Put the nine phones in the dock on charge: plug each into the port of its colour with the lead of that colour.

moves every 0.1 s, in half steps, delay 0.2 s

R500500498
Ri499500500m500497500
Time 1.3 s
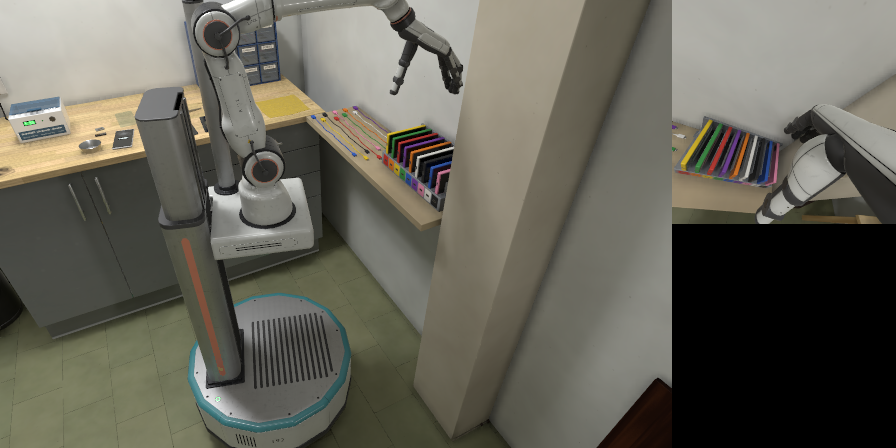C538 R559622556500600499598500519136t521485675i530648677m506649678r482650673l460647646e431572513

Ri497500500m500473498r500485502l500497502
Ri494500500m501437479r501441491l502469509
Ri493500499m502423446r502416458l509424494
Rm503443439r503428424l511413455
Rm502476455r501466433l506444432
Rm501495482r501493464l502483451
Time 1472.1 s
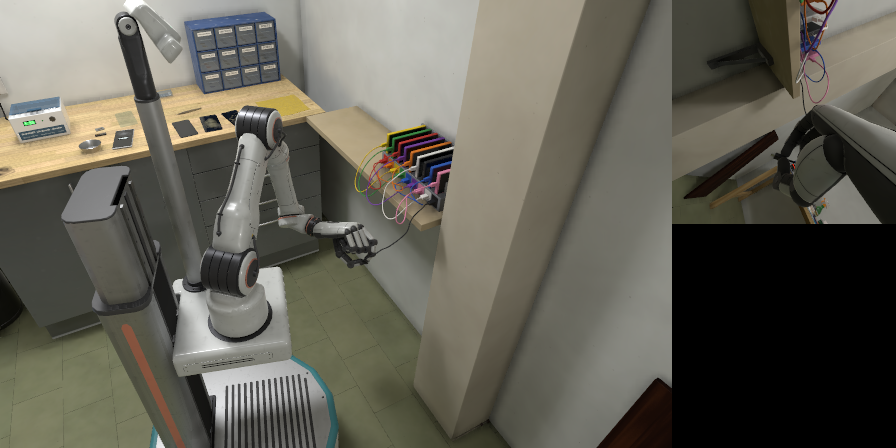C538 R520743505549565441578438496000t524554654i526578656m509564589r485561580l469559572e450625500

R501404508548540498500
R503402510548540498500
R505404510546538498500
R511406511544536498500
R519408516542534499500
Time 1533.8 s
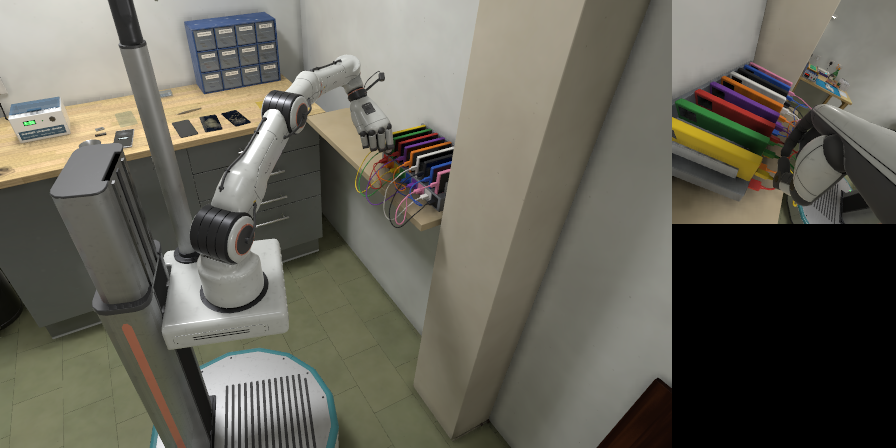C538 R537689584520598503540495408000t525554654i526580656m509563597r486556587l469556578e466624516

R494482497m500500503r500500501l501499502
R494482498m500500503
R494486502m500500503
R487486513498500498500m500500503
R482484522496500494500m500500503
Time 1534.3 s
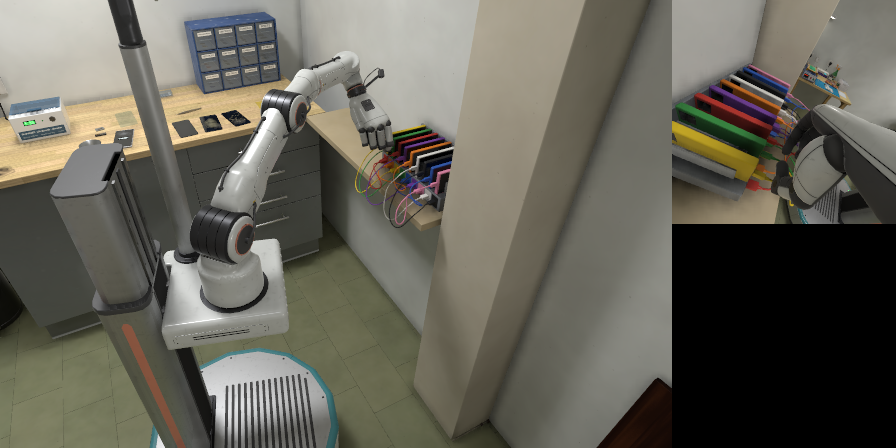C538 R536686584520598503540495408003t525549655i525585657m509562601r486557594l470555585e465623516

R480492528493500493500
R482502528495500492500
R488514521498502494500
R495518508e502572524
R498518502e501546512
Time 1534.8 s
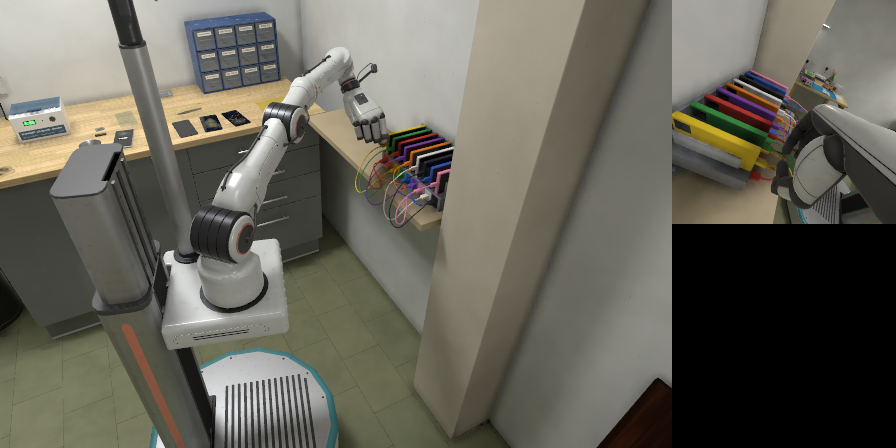C538 R532684591524597500539490408003t525549655i525585657m509562605r486557594l470555585e464635522

R500510498
hold
hold
hold
hold
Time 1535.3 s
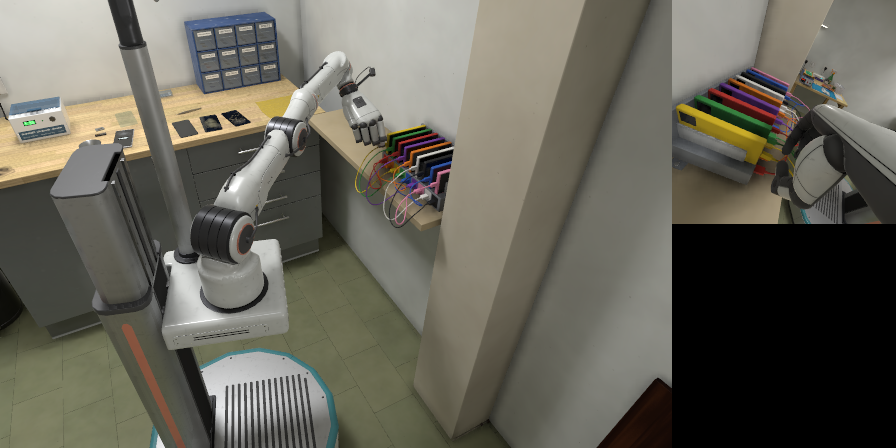C538 R532687593525597499538489408003t525549655i525585657m509562605r486557594l470555585e464645525

hold
R498506496498500496500t500501500e496492498
R500514496498500494500e494484497
R500516496500500494500
R500514496500500494500
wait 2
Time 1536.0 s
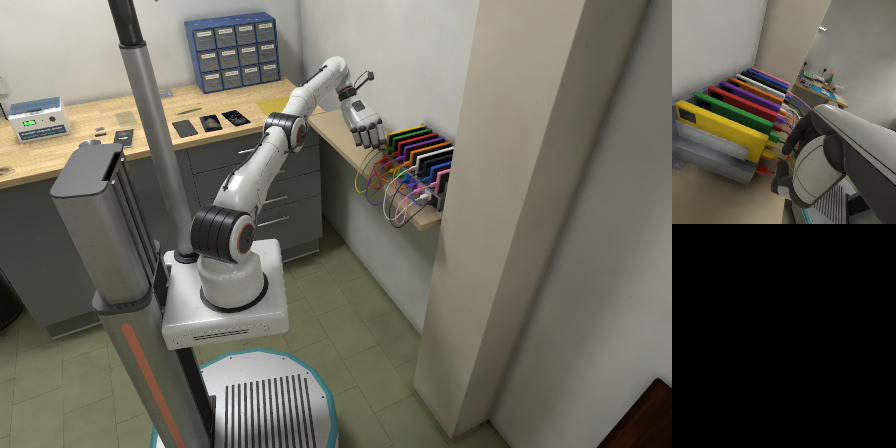C538 R533690592529596498538487408002t525549655i525585657m509562605r486557594l470555585e463642525

hold
Rt499502500i500497500
Rt500505500i501495500
Ri501495500
Rt500504500i500494500
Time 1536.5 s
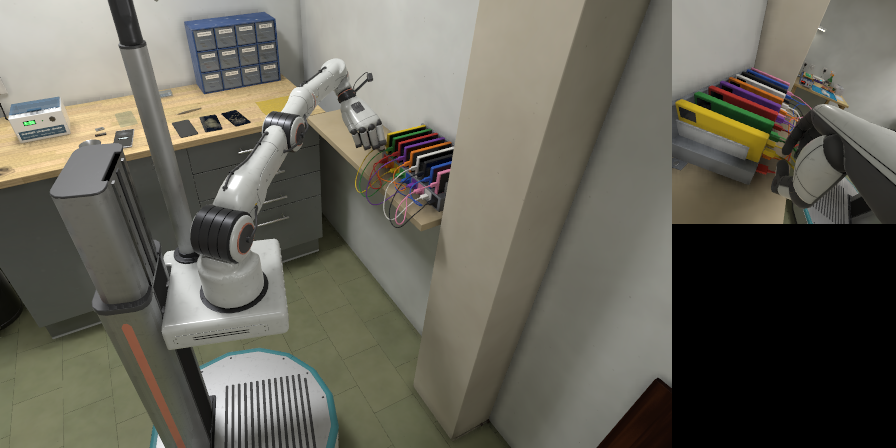C538 R533691593530595498538486408001t524550655i525584657m509562605r486557594l470555585e463641525

Rt500504500i500495500
Ri501494500
Rt500504499i501496499
Rt500501499
Rt501505497i501494496m500500497r500501497l500501497
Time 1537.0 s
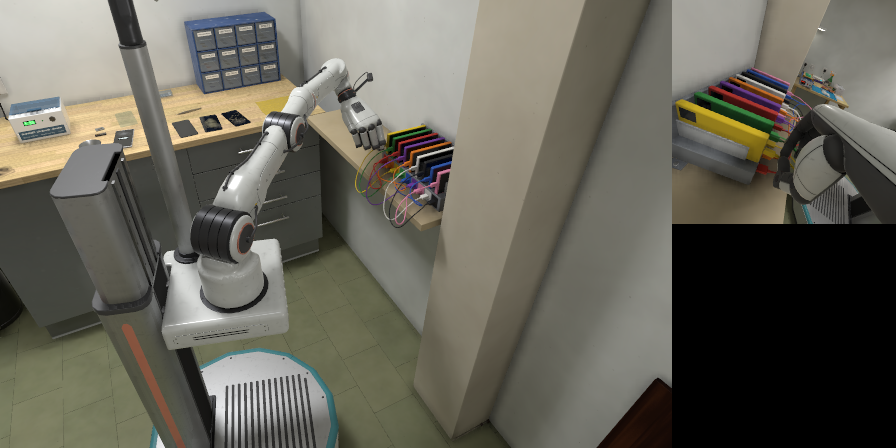C538 R533691593530595498538486408000t525556655i527576658m509562605r486557594l470555585e463641525

Rt501508496i502491495m500500495r500500496l501500496
Rt501509495i502490494r500500496l501501496
R500496496502500504500m500500495r500500496l501501496
R500492496505500508500m500500496r500500496l501501496
R502490496507500509500m500500496r500500496
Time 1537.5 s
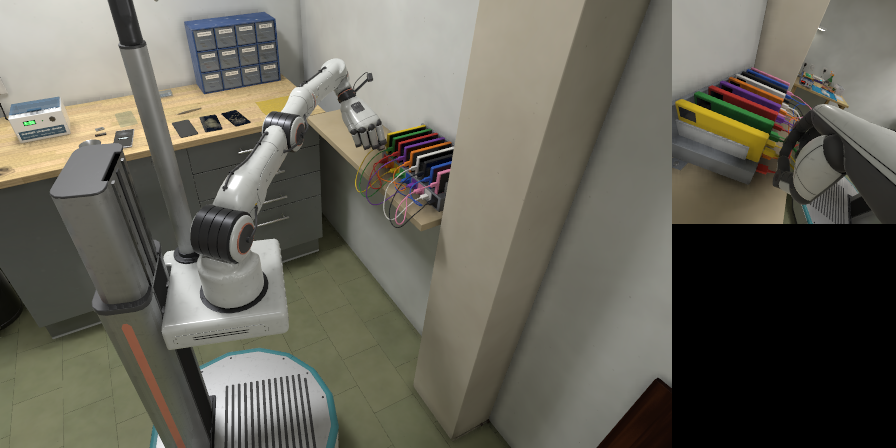C538 R533691593529596498538486408000t525557654i528575657m509562600r486557590l470556581e463641525

R502490498507498509500m500500496r500501496l500501497
R504492500505498508500m500500496r500501496l500501497
R506494500502500506500m500500496r499501496l500501497e509552507
R506498498502500504500m500501496r499501497l500501497e509546509
R506500496m500501497r499501497e504518502
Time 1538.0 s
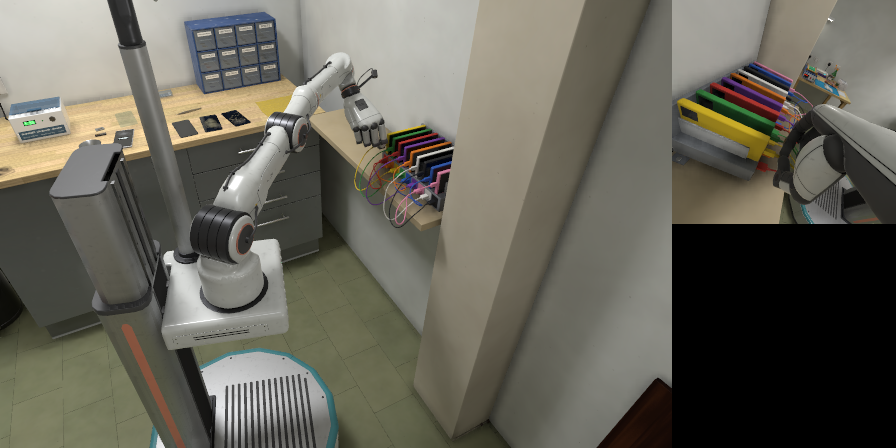C538 R533689593522598502539493408000t525557654i528575657m509562593r486558583l470558575e465642524

Rt500505498i500494497m500502498r500502499l500501499e502502500
Rt500503498i500496498m500500502r500502501l500500501
Rt500504498m500499504r500501503l501499503
Ri501495498m500499505l501499503
Rt502505497i501494497
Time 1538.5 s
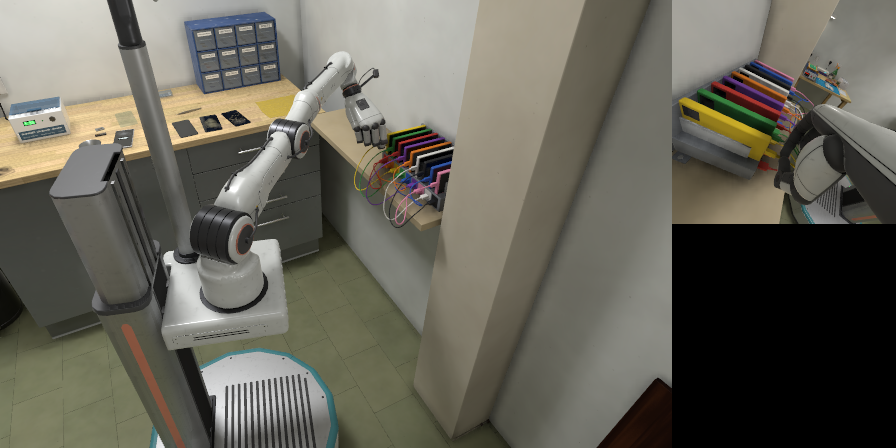C538 R533690594520598503539495408000t523557655i527575657m509563591r486559582l469559574e466647525

Rt502506497m500500501
Rt502507497i501493496m500500499
Rm500501498r500500499l500500499
hold
R500498494t502504497i501497497m500500502r500500501l501500501e498472494
R495498492t502497499i500504499m500501505r500499503l501498506
R493498493t502493500i499508500m500499510r500498510l500499505
R496498494t501492501i498509501m500500506l500499503
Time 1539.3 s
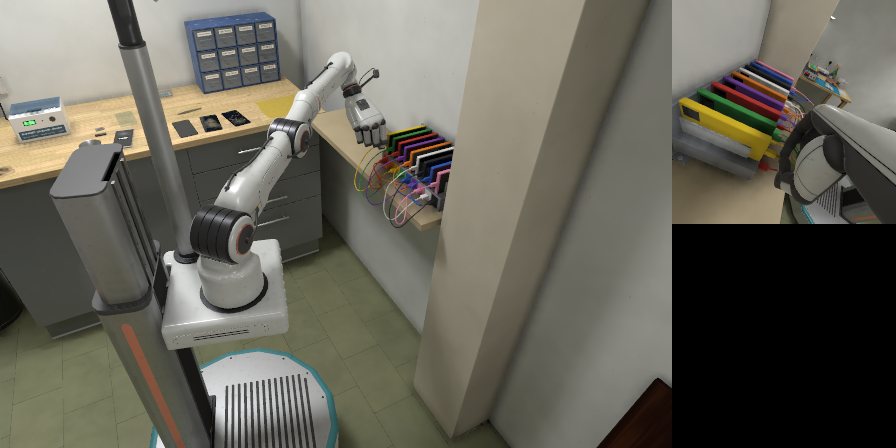C538 R533690594521598503539495408000t523557655i527575657m509563593r486559583l469558575e466645524

R498494496l500500502
R498492496i500502500m500500503r500500502l500500502
R496488494l500500502
R493484493l501500502
R495482492m500499502l501500502
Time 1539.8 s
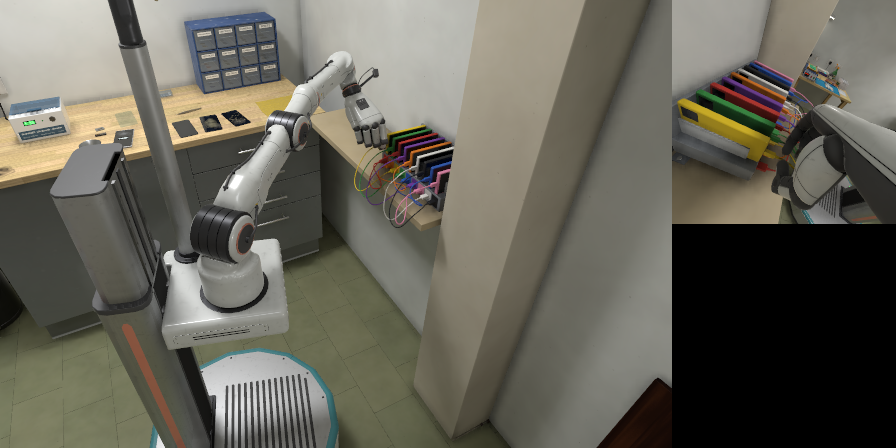C538 R533689593521598503539495408003t524549655i525584657m509563602r486557593l469556582e465640523

R497484490i499500500
R501482482l500499501
R505478467
R514474451
R521476436
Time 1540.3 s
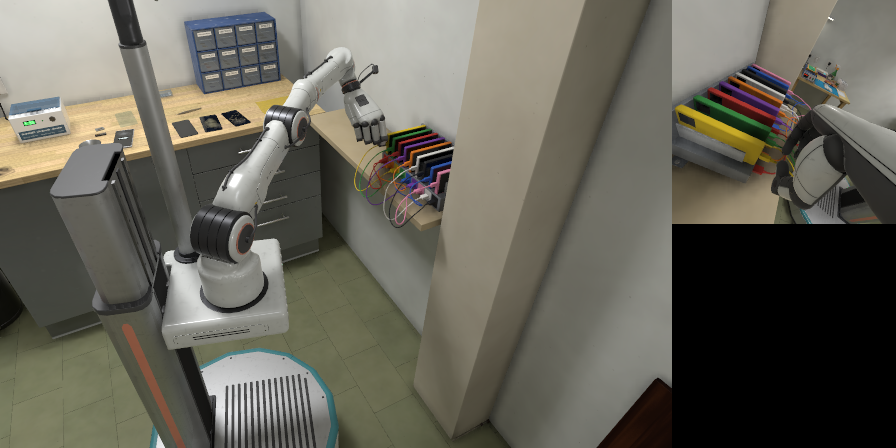C538 R532685591521598503539494408003t524549655i525584657m509561606r486557594l470556584e465634521

R528482423502500500500
R531490417
R531498417502500500500
R532506421504502498500
R527512436504502498500
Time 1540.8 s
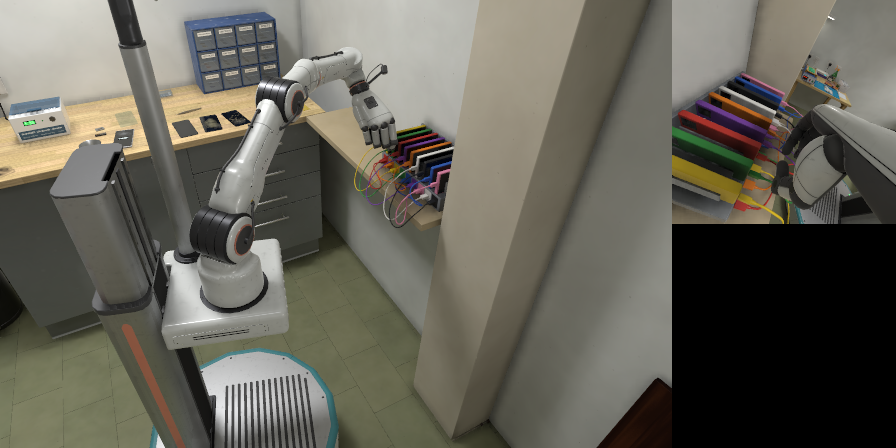C538 R539681575521598504540496408003t524549655i525584657m509561606r486557594l469555584e464610507

R520518452
R514520473500500498500
R509520487
R506512496
R502508498
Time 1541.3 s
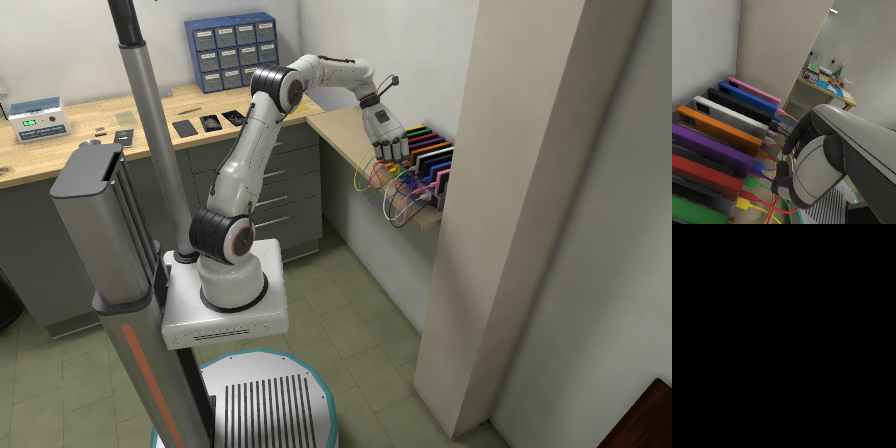C538 R547685560522597507539498408003t524549655i525584657m509561606r486557594l469555584e465601497

hold
hold
hold
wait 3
R500506498500500498500
R500512500500500496500
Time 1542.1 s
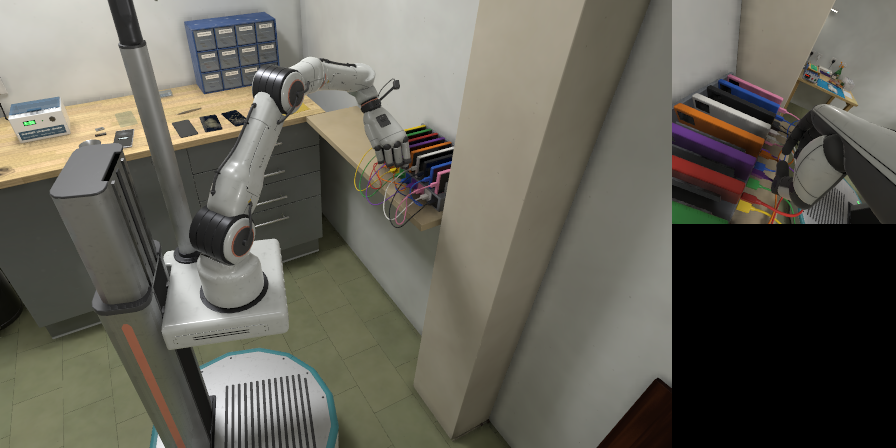C538 R548688560522597507539498408003t524549655i525584657m509561606r486557594l469555584e466601498

R500516500500500496500
R500512498502500496500
R500508498502500496500
R498500498
Rt500501500
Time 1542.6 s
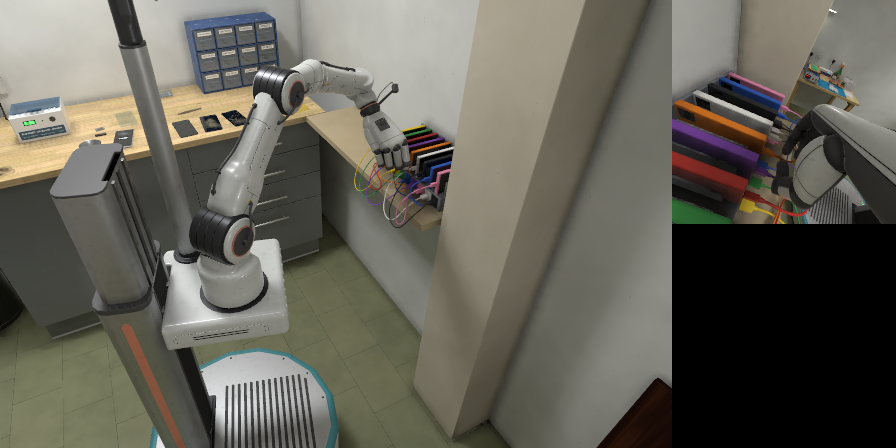C538 R548691560525597507539497408003t524549655i525584657m509561606r486557594l469555584e466602498

hold
Rt500503500i500497500
Rt500505500i501495500
Ri501495500
Rt500504500i501494500
Rt500503500i501494500
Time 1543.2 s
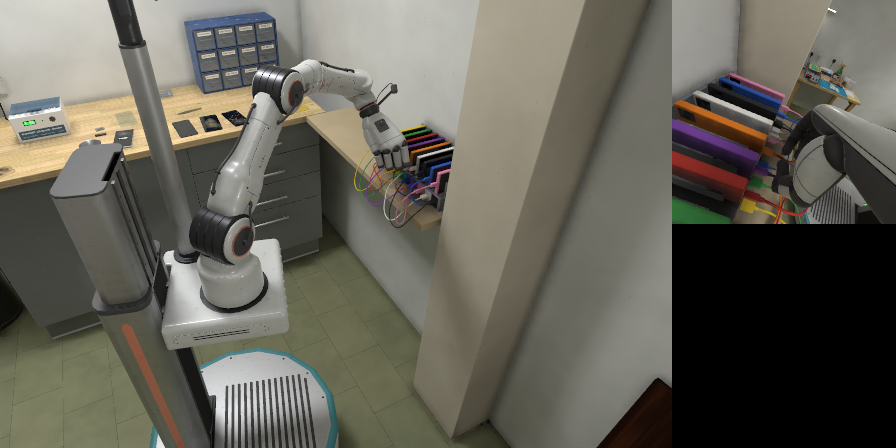C538 R548691561526596507539497408000t525552655i525583657m509561606r486557594l469555584e465602498

Rt500503500i501494500
Rt500504500i501494499
Rt500504500i500494499
Rt500505499i500495498
Rt500505499i500499499
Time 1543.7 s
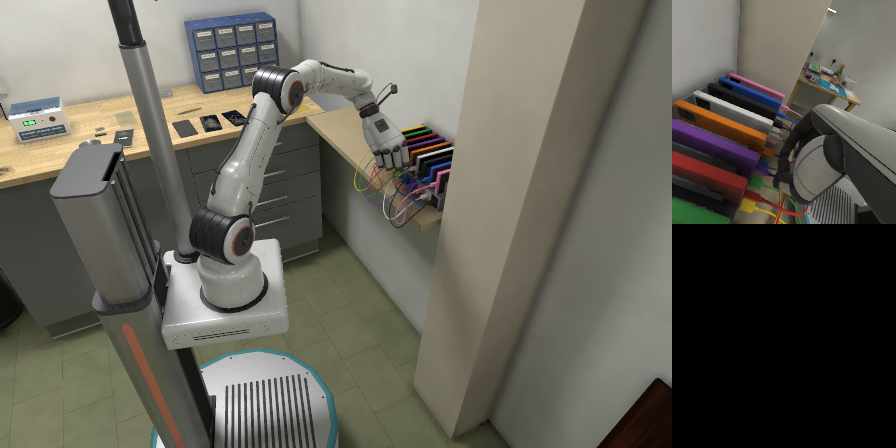C538 R548691561526596507539497408000t525556655i527575658m509561606r486557594l469555584e465602498

Rt500503498i501496497m499501499
R500496498498500504500t501506496i502492495m500500496r500500497l501501498
R502492498499500508500t501509495i502489494m500499495r500500496l501501496
R504492500499500508500t501510495i502489494m500500495r500500496
R506492502498500506500m500500495r500500496l501501496
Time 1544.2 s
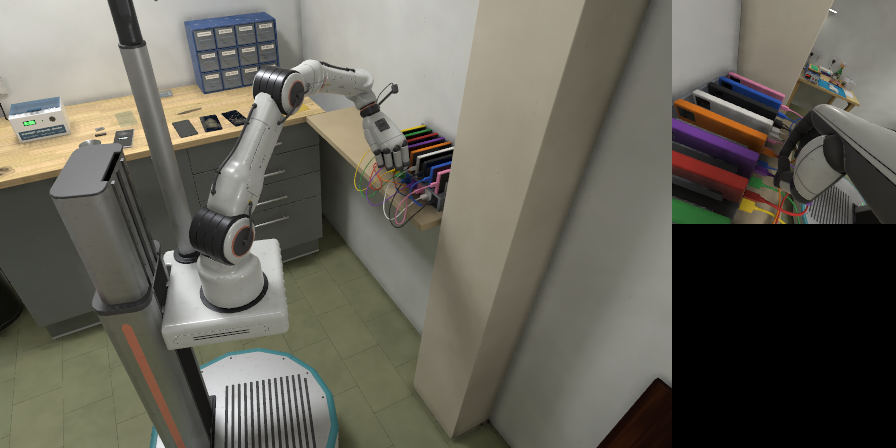C538 R548691561524597507539497408000t525558655i527574658m509562603r486557592l470556583e466602499

R508494501498500504500m500500495r500500496l501501497
R508496501m500500496r500500496l501501497
R508496501m500500496r500501496l500501497
Rm500500496r499501496l500501497
Rm500500496r499501496l500501497
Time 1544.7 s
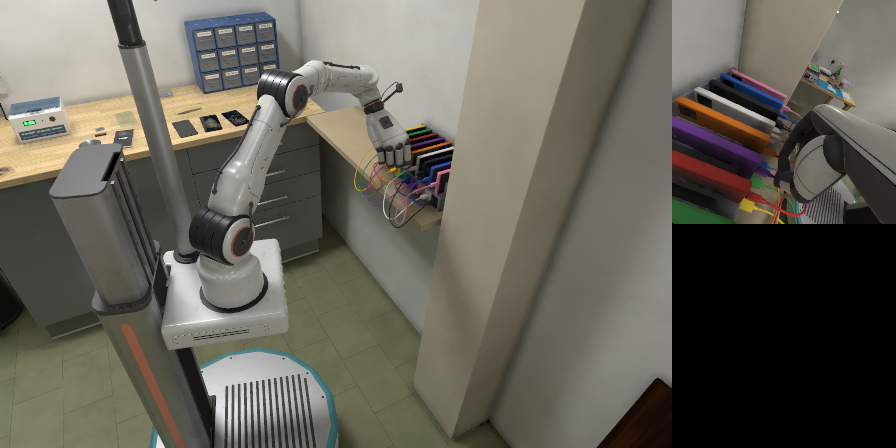C538 R549690561519598505539497408000t524558655i527574658m509562596r486557586l470557577e468605500

Rm500501496r499501496l500501497
Rl500501497
Rm500502498r500502498
Rr500502499
Rm500501499r500502499
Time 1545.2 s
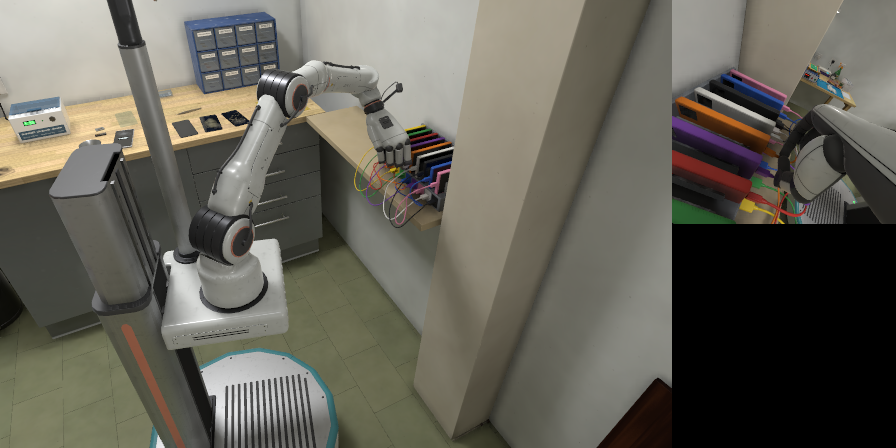C538 R549690561519598505539497408000t524558655i527574658m509563590r486559580l469559572e468605500

Rr499502499
hold
R506494500
R508492499
R508492499
Ri502489493
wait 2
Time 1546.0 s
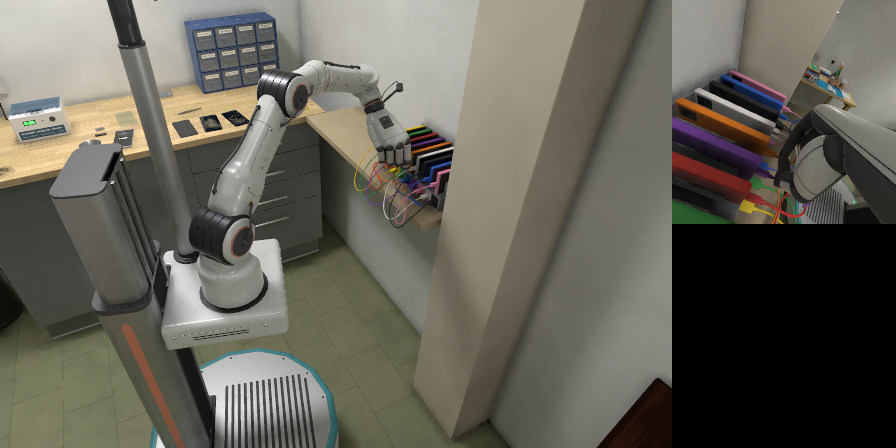C538 R549690561519598505539497408000t524558655i527574658m509564589r485561579l469559572e468605500

R500494498t501508495i502491494m500500501r500500501l500500501
R494494495t501501497i501498496m500500503r501497504l500500504
Rt500494499i499507498m500499508r501495508l501497509
Rt500492500i499510499m500499509r500497512l501496510
R500494498500500502500t500492501i498510501
R498492498i499505501l501499504
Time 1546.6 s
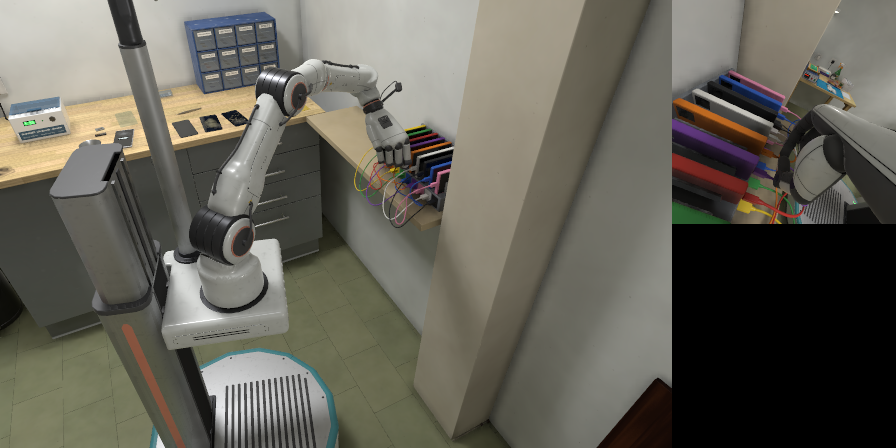C538 R548689560520598505539497408000t525557654i527575656m509563592r486558583l469558576e467603499

R496486496m499500503r500500503l501500502
R494484497m499500503
R494484497500500498500m500500503r500500501
R496490496502500498500m500500503
R498492496502500498500m500500503
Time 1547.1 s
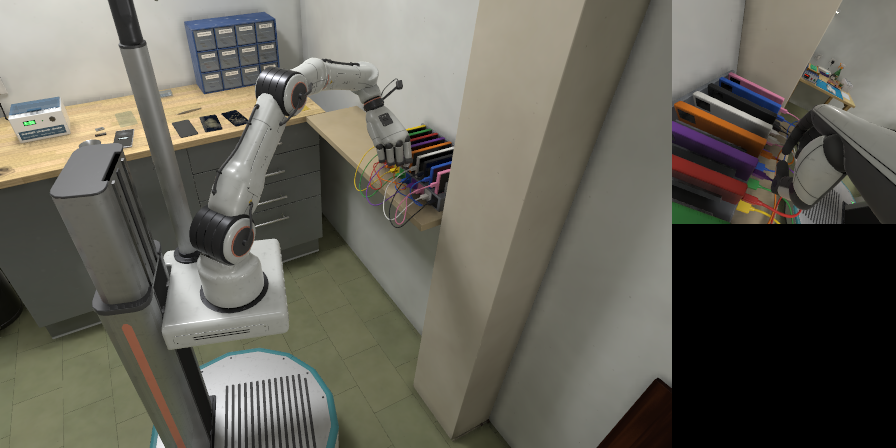C538 R548687560519598505539497408004t525549655i525585657m509563601r486557594l470555584e467603499

R498492496502500496500m500500503
R496494496
R496494496502500498500m500500502
hold
hold
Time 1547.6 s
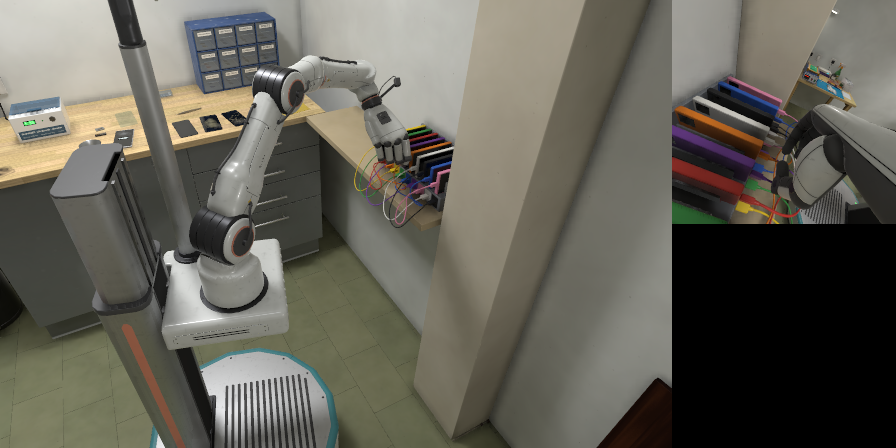C538 R547685560521597507539498408004t525549655i525585657m509562605r486557594l470556585e466601497

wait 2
R498492496t500497500i500502500
R496486494
R491478493
R485470491
R473460490
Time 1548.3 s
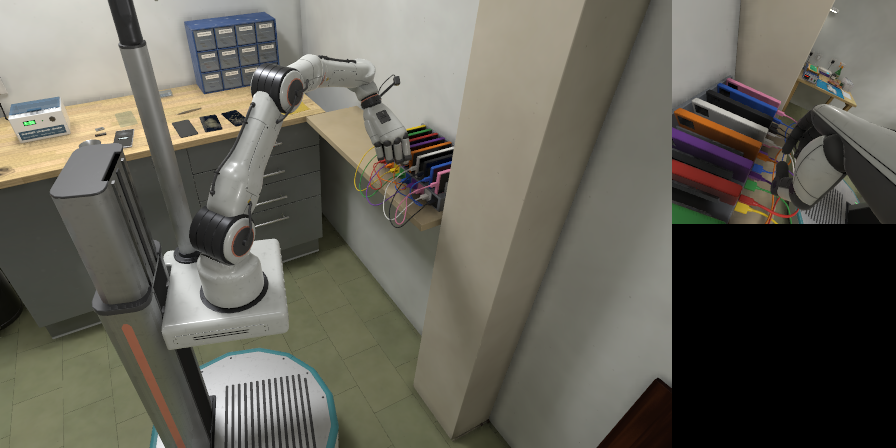C538 R547684559522597507539498408006t524547655i525586657m509562606r486557594l470556585e465600496

R461454489t500498500i499502500
R447452490t500493500i499508500
R435452491t499487502i498513499
R421454490t497484507i497516507
R413456491t494487510i498510508
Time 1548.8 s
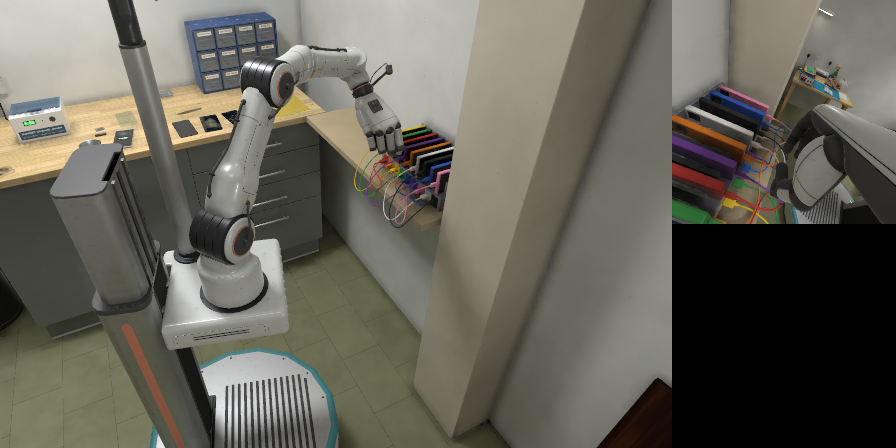C538 R539674557522597508539498408011t524544655i525589657m509562606r486557594l470556585e460594492

R415458493i498507509
R421462494t497498503i499503504
R431468494t500500501
R447474494
R464482497t502499501
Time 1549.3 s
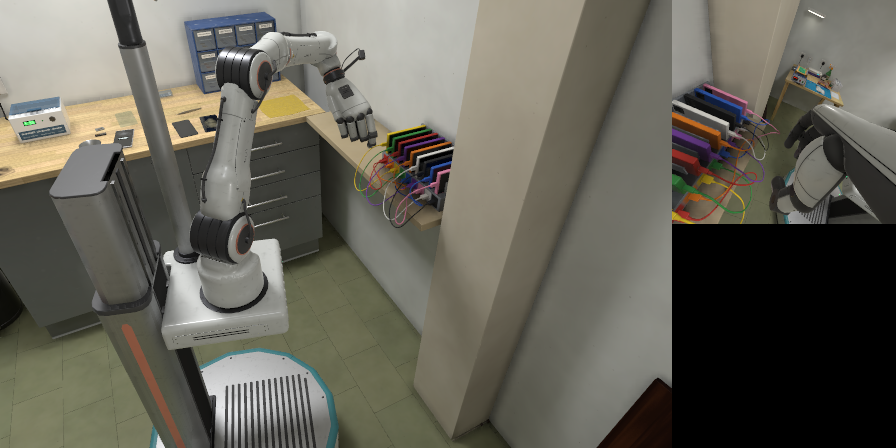C538 R518662555523597508539498408037t519526665i521607666m509562606r486557594l470556585e449587484

R478490498
R490496497t502499500
hold
hold
hold
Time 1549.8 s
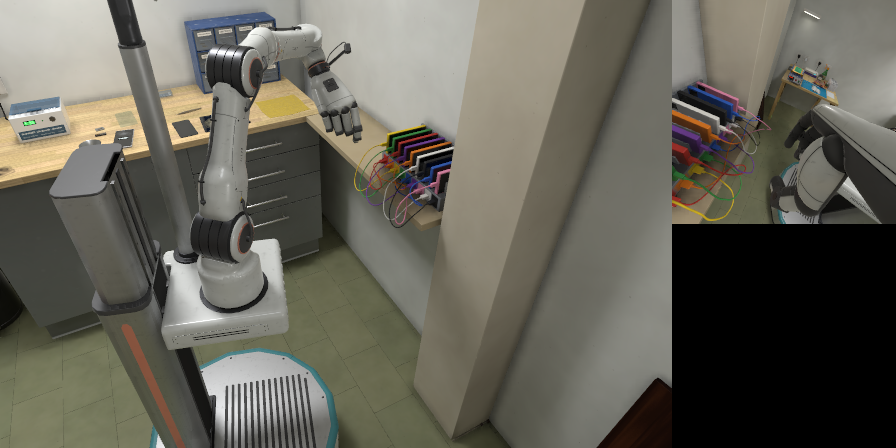C538 R509658555522597507539498408037t521526666i521607667m509562606r486557594l470556585e446585481

hold
hold
hold
R500498500
hold
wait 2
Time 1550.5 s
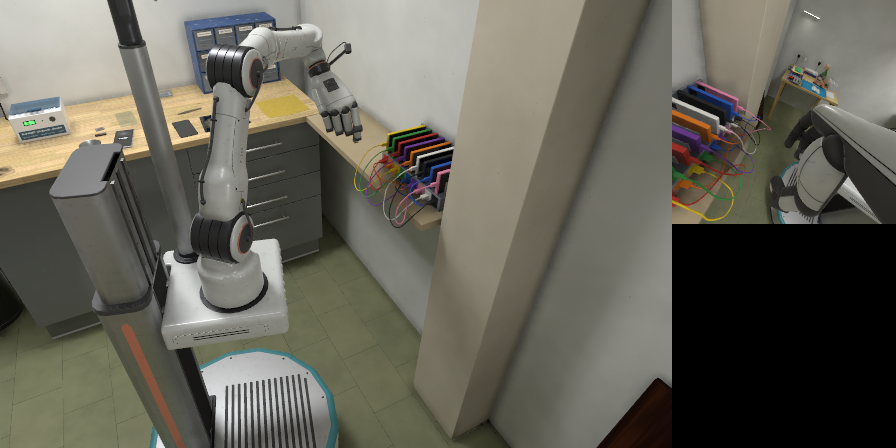C538 R509658555522597507539498408037t521526665i521607667m509562606r486557594l470556585e446585481

hold
hold
hold
hold
hold
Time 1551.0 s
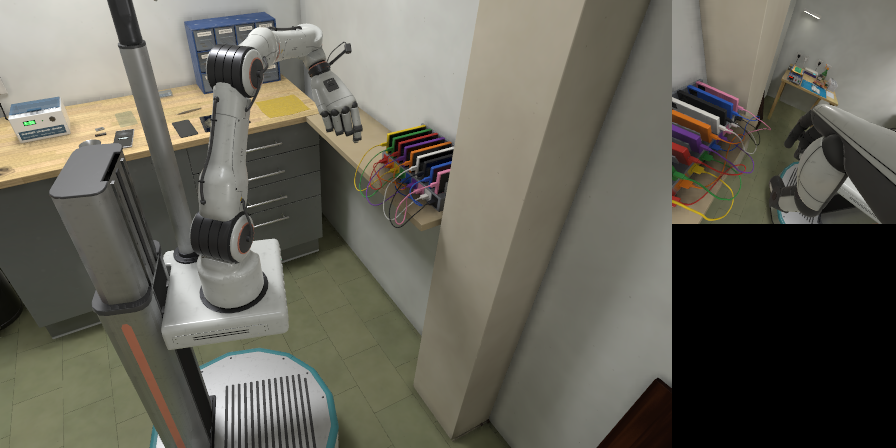C538 R509658555522597507539498408037t521526665i521607667m509562606r486557594l470556585e446585481

hold
hold
hold
hold
hold
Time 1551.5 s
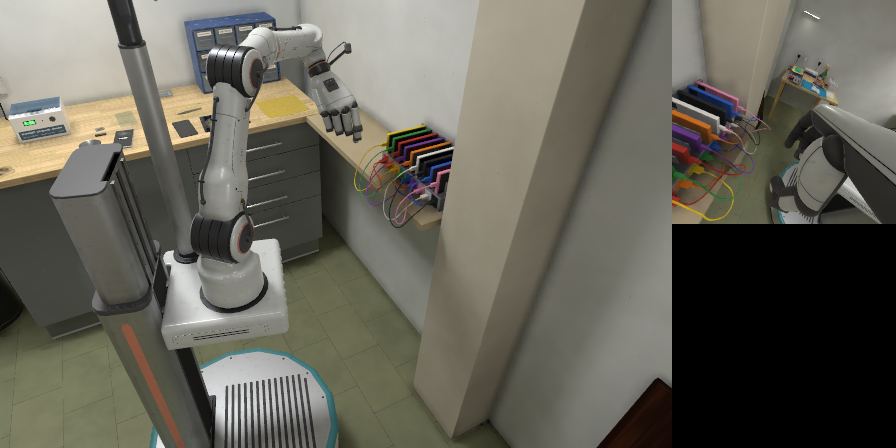C538 R509658555522597507539498408037t521526665i521607667m509562606r486557594l470556585e446585481

done
